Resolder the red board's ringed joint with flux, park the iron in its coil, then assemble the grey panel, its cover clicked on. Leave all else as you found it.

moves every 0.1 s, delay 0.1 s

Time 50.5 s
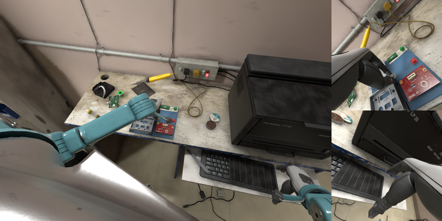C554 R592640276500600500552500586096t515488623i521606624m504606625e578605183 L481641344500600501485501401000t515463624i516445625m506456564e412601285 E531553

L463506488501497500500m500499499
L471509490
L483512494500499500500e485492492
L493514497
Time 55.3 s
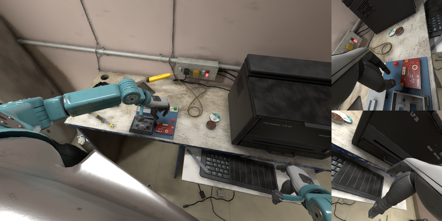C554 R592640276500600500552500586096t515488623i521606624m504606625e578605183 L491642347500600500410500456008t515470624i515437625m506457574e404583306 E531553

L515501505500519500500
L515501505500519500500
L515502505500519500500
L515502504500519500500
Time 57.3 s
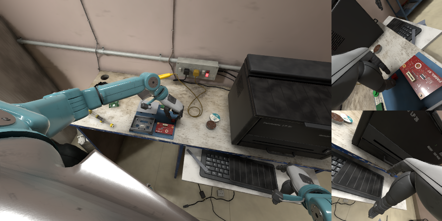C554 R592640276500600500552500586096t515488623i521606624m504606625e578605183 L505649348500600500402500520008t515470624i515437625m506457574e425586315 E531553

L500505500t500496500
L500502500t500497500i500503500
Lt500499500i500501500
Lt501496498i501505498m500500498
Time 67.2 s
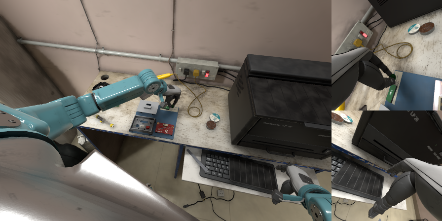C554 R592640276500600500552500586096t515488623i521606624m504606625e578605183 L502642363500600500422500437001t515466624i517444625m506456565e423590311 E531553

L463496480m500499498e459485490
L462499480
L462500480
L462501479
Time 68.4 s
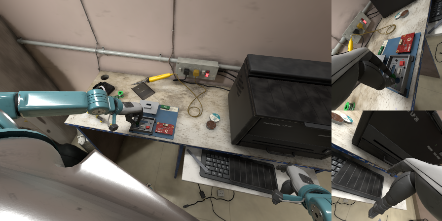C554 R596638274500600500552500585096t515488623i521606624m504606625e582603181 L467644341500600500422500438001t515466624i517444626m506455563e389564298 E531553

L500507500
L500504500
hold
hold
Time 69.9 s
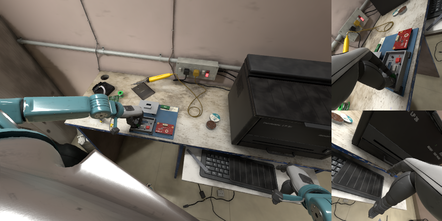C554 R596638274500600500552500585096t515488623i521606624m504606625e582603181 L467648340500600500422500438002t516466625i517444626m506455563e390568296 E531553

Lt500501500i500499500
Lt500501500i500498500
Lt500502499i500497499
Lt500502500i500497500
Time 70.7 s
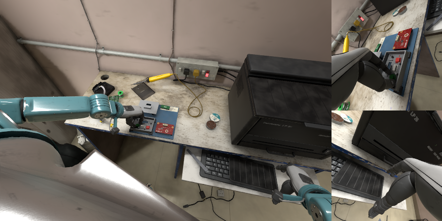C554 R596638274500600500552500585096t515488623i521606624m504606625e582603181 L467648340500600500422500438008t515470624i517439625m506455563e390568296 E531553

L501489502t500505500i499493500m500501504
L505485505500498500500t500504500i499494500
L511484510500494500500m500501508
L519487517500489500500m500500505
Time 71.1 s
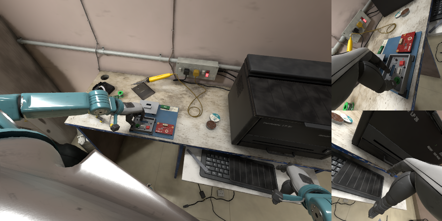C554 R596638274500600500552500585096t515488623i521606624m504606625e582603181 L469643342500600500423500436014t515473624i516433625m506456566e390566297 E531553

L525492523500485500500m500499504
L528496527500483500500m500500502
L530498528500483500500m500500502
L531499528501483500500m500500502
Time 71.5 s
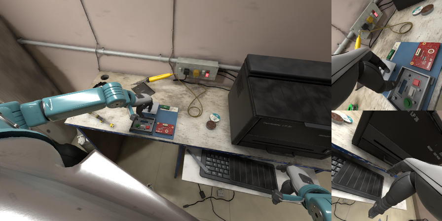C554 R592640276500600500552500586096t515488623i521606624m504606625e578605183 L474642352500600500439500420015t515473624i516432626m506456571e394580298 E531553

L531501528501483500500m500500502
L530503527500482500500
L527505525500484500500m500500501
L523507521501487500500m500500501
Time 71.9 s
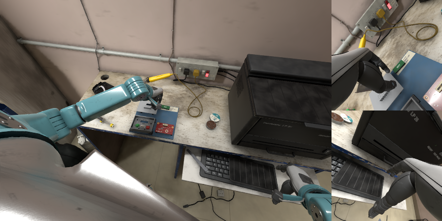C554 R592640276500600500552500586096t515488623i521606624m504606625e578605183 L487643364500600499461499408014t515474624i516432626m506456573e413593301 E531553

L516508514501491500500
L508508507
L503505503500498500500
hold
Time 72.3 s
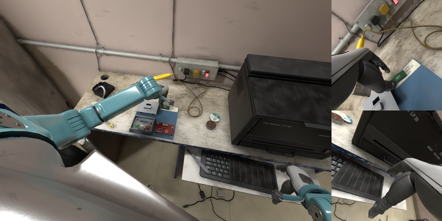C554 R592640276500600500552500586096t515488623i521606624m504606625e578605183 L493646369500600500472500404014t515474624i516432626m507456574e425597303 E531553

L500500500
hold
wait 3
L502503499
L505507498
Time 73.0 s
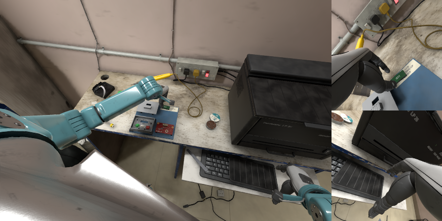C554 R592640276500600500552500586096t515488623i521606624m504606625e578605183 L493646369500600500472500404014t515474624i516432626m507456574e426597303 E531553

L506510497
L506511497t500497500i499503500
L504510498501501501500t500495500i500505500
L502508499i500505500
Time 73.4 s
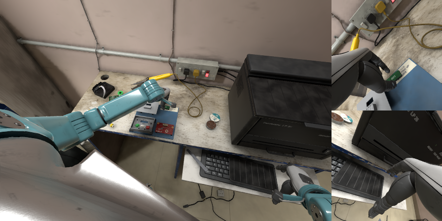C554 R592640276500600500552500586096t515488623i521606624m504606625e578605183 L495650368500600500472500404013t515472624i515433626m507456574e428599302 E531553

L500504500500500500500t500496500i500505500
Lt500498499i500503499
Lt501494498i501507498m500500497
L500501500
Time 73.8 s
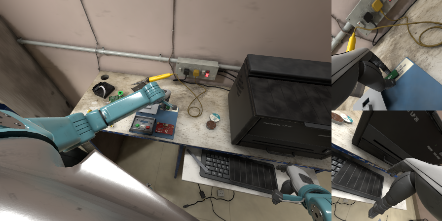C554 R596638274500600500552500585096t515488623i521606624m504606625e582603181 L500650367500600500471500404007t515469624i515438625m507456574e433597302 E531553

L503500499m500500497
L507500498m500500497
L510500498m500500497
L512500498m500500497
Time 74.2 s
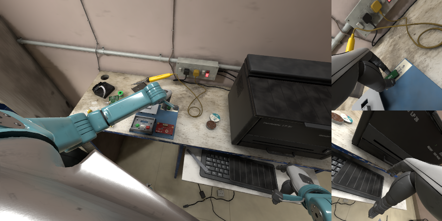C554 R596638274500600500552500585096t515488623i521606624m504606625e582603181 L502650367500600500471500404005t515468624i516439625m507456570e435598302 E531553

L513501498e509500503
L513501497t500496499i500504499m500500498
L510500498t500499500i500501500m500500501
L508500498t500501500i500499500
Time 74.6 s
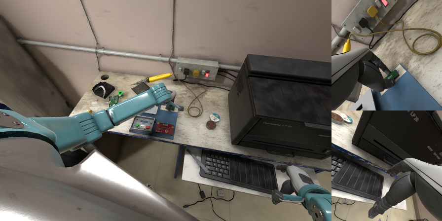C554 R596638274500600500552500585096t515488623i521606624m504606625e582603181 L507650366500600500471500404006t515468624i515439625m507456568e438598303 E531553

L505501499t500501500i500499500
L502500500t500502500i500498500
L500497500t500503500i500498500
L500493500500501500500i500498500
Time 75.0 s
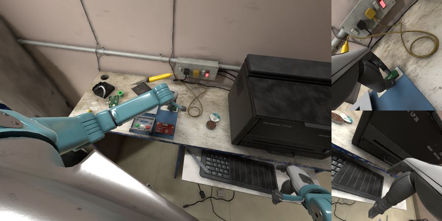C554 R596638274500600500552500585096t515488623i521606624m504606625e582603181 L509650365500600500471500404009t515470624i516437625m507456569e440598303 E531553

L500489501500504500500i500497500m500500502
L500485502500508500500t500502500
L500484502500512500500m500500502
L500485503500515500500i499498500m499500502
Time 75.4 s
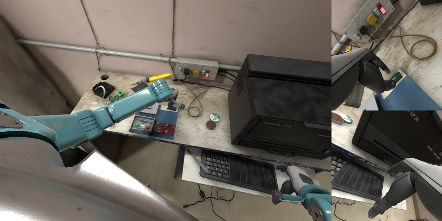C554 R592640276500600500552500586096t515488623i521606624m504606625e578605183 L504646367500600500462500408013t515473624i516434625m507456571e432598305 E531553

L501488502500513500500m499500502
L500492502500509500500i500499500m500500502
L500495501500505499500t500501501
Lm500500501
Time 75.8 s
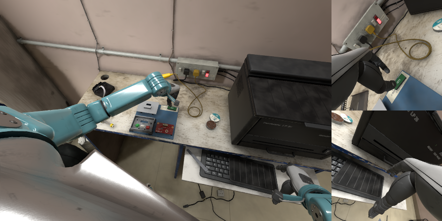C554 R592640276500600500552500586096t515488623i521606624m504606625e578605183 L504642368500600500449500414014t515473624i515433625m506456573e429595308 E531553

L500500500500500500500
hold
Lm500500501
Lt500501500i499498501
Lt500509501i499489502
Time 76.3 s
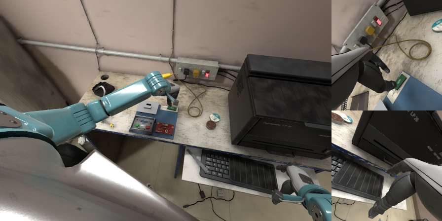C554 R592640276500600500552500586096t515488623i521606624m504606625e578605183 L504642368500600500449500414015t515474625i516432625m506456574e429595308 E531553

Lt500522501i499476501
Lt500532499i500468498
Lt501529497i501473496
Lt501519497
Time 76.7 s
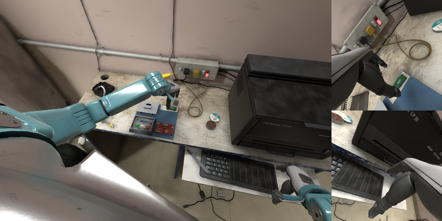C554 R592640276500600500552500586096t515488623i521606624m504606625e578605183 L504642368500600500449500414061t515504625i515399625m506456574e429595308 E531553

hold
hold
hold
L500500500500502500500t500497501i500504501
L500500500500505500500t500492502i500509501
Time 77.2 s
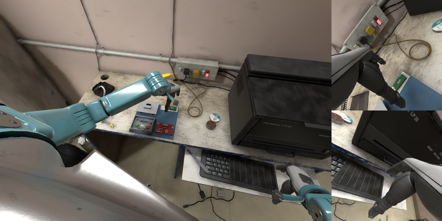C554 R592640276500600500552500586096t515488623i521606624m504606625e578605183 L504642367500600500448500415070t515512623i515398625m506456574e429595308 E531553

L500500501500510500500t500489501i500511500
L500501502500515500500t500488501
L500501502500518500500t500490498i500503497
L500501501500519500500t500491493i500506490
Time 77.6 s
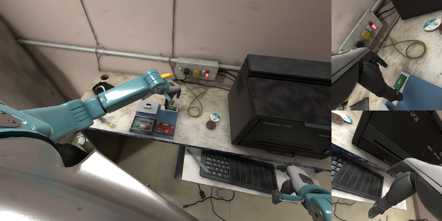C554 R592640276500600500552500586096t515488623i521606624m504606625e578605183 L504642368500600500432500426050t516498625i516410625m506456574e427592311 E531553

L500500501500519500500t500490486i500505492
L500501501499519500500t500496493i500504492
L500501502499519500500t499497493i499503493
L500501502500519500500t500497498i500504497m500500499
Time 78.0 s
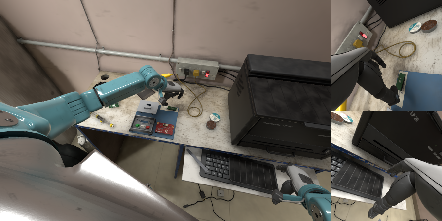C554 R596638274500600500552500585096t515488623i521606624m504606625e582603181 L509641368499600500414499448038t516489614i515417615m506456574e430586314 E531553

L500501502500519500500t500498497i500501498m500501500
L500501502500519500500i500500499
L500501502500519500500
L500501502500519500500
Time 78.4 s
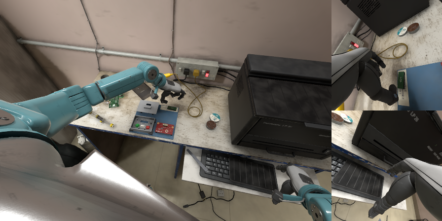C554 R592640276500600500552500586096t515488623i521606624m504606625e578605183 L504643369500600500405500470034t516487611i515419613m506457574e427585317 E531553

L500501502500519500500m500499500
L501501501500519500500
L501502501500518500500
L500505502500516500500
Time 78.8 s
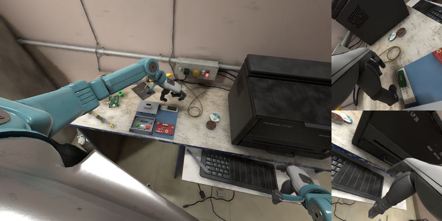C554 R592640276500600500552500586096t515488623i521606624m504606625e578605183 L504643370500600500400500496035t516487611i515419612m506456574e433584320 E531553

L500511501500511500500
L500515500500507500500
L500514500
L500510500
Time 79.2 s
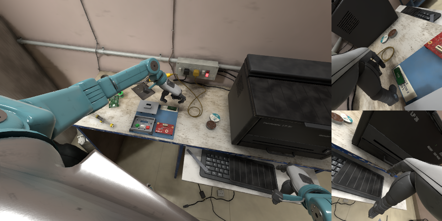C554 R592640276500600500552500586096t515488623i521606624m504606625e578605183 L504648370500600500401500511035t515487611i515419612m506456574e439583321 E531553

hold
L500502500
hold
hold
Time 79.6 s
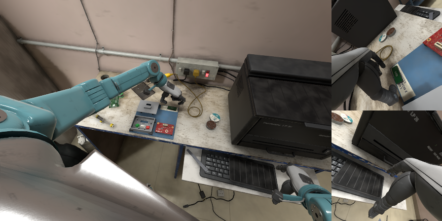C554 R592640276500600500552500586096t515488623i521606624m504606625e578605183 L504650370500600500401500511035t515487611i515419612m506456574e441584321 E531553

hold
L500502497
L499505493500501500500
L499509491
L499511491500501500500
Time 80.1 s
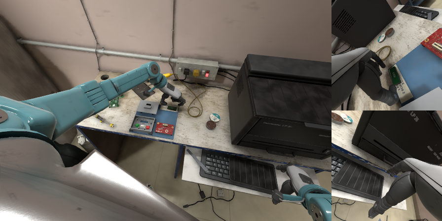C554 R592640276500600500552500586096t515488623i521606624m504606625e578605183 L504652368500600500401500512035t515487611i515419612m506456574e440585320 E531553

L499511494500501500500
L500508497
hold
L500502500
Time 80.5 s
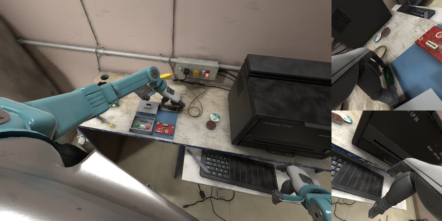C554 R592640276500600500552500586096t515488623i521606624m504606625e578605183 L504655366500600500401500513035t515488611i515419612m506456574e440586319 E531553

Lt500497496i500502496
Lt501495496i501504496
Li501504496
Lt501495498i501504499
Lt501495499i501505500
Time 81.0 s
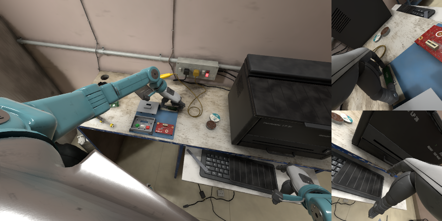C554 R592640275500600500552500586096t515488623i521606624m504606625e578605183 L504655366500600500401500513029t516484607i516423608m506456574e440586319 E531553

Lt500495499i500505500
Lt500499499i500501499m500500499
Lt500497499i500503498m500500497
hold
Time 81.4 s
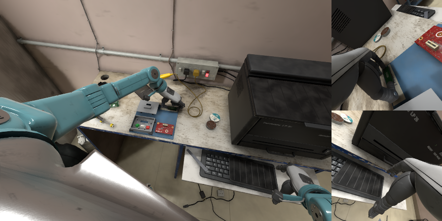C554 R596638274500600500552500585096t515488623i521606624m504606625e582603181 L509653366500600500401500514026t516481607i516425608m506456574e445584319 E531553

L500497500t500496500m500500497
L500493500i501504499m500500497
L500488500m500500497
L500483500m500500497
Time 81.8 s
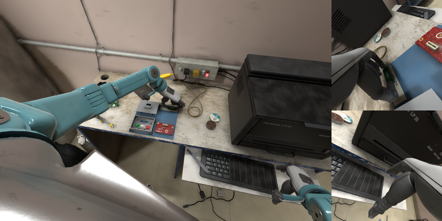C554 R592640276500600500552500586096t515488623i521606624m504606625e578605183 L504653366500600500401500513026t516481607i516425607m506456570e439586319 E531553

L499479500
L498478499m500500497
L492481495e480493502
L485485490
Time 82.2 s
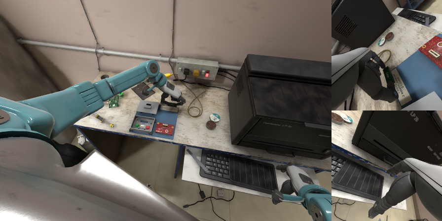C554 R592640276500600500552500586096t515488623i521606624m504606625e578605183 L503645366500600500401500513026t516481607i517425607m506456566e433583320 E531553

L475491485500499501500
L469494481500498501500
L464497479
L463499478500498500500
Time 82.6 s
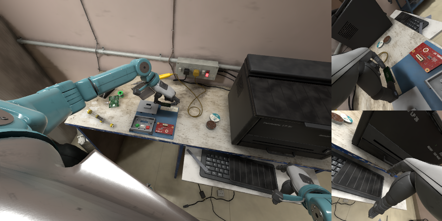C554 R592640275500600500552500586096t515488623i521606624m504606625e578605183 L492641359499600501401498511026t516481607i517425607m506456566e416581316 E531553

L463501478
L464502478499498501500
L467505480
L472508484500499501500
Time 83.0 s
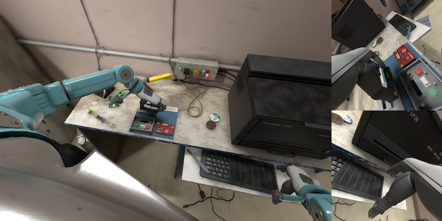C554 R592640276500600500552500586096t515488623i521606624m504606625e578605183 L477641350498600501400498508026t516481607i517425607m506456566e401576309 E531553

L481512489
L490514494
L496516498
L499516500
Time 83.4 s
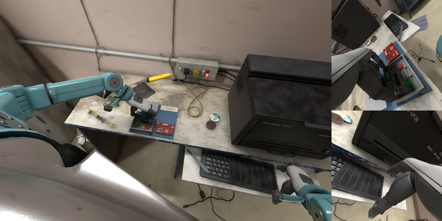C554 R596638274500600500552500585096t515488623i521606624m504606625e582603181 L475644345497600501400497509026t516481607i517425607m506456566e401573307 E531553

L500513500
L500508500
hold
L500501500
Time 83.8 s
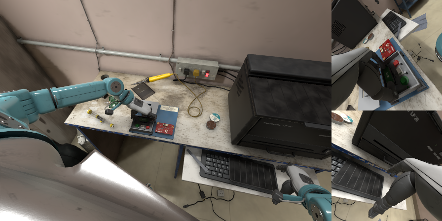C554 R592640275500600500552500586096t515488623i521606624m504606625e578605183 L470651346497600501400497508026t516481607i517425607m506456566e399577306 E531553

hold
hold
L500501500500501500500
L500501500500502500500
L501502500
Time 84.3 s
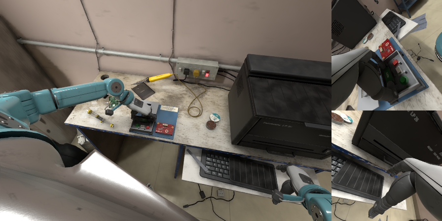C554 R592640276500600500552500586096t515488623i521606624m504606625e578605183 L470651346497600501400497509026t516481607i517425607m506456566e399577306 E531553

L500502500
L500502500
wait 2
Lt500497499i500502500m500500499
Lt500499500i500501500
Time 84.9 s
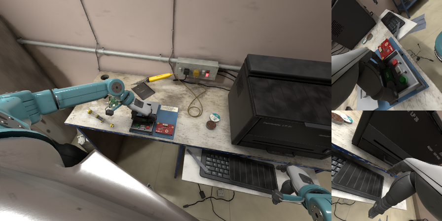C554 R596638274500600500552500585096t515488623i521606624m504606625e582603181 L475650345497600501401497511026t516481607i517425607m506456566e404576306 E531553

Lt500501500i500499500m500500501
Lt499502501i500498500m500500501
hold
hold
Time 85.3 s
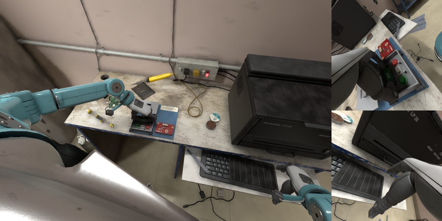C554 R592640276500600500552500586096t515488623i521606624m504606625e578605183 L470652346497600501401497510027t516482607i517424607m506456566e399578306 E531553

Lt500502500i500498500
hold
L500500500i500498500
L500496500t499501500
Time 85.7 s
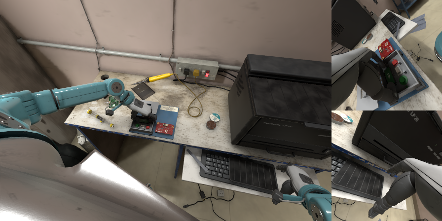C554 R596638274500600500552500585096t515488623i521606624m504606625e582603181 L475650345497600501401497511029t516483607i517423607m506456566e403576306 E531553

L500490501500501500500
L500483504500503499500m500500503
L501479508499505498500m500501505
L501481510499506498500t500500499i499500500m500500506
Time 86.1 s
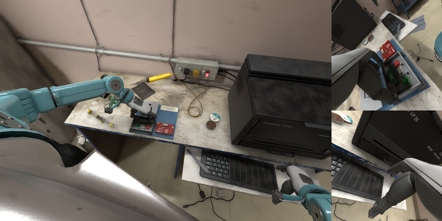C554 R592640276500600500552500586096t515488623i521606624m504606625e578605183 L470647347498600501401498513030t515484608i517422607m506456567e399576307 E531553

L501485509499506499500m500500505
L501492505500504499500
L500497502m500500502
hold
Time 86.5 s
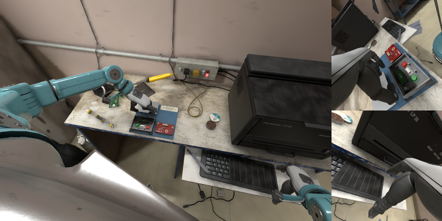C554 R592640276500600500552500586096t515488623i521606624m504606625e578605183 L471642350500600500402500519030t516484607i516422607m506456573e400575309 E531553

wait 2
Lt501501501i500499502
Lt502505508i499494510
Lt503513515i499484516
Lt498522515i499479514
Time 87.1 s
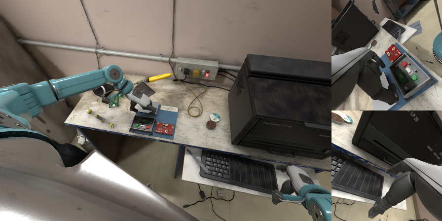C554 R592640276500600500552500586096t515488623i521606624m504606625e578605183 L471642350500600500402500519039t518489615i515414618m506456574e400575309 E531553

Lt499522508i501484507
Li501490500
Lt499507499
hold
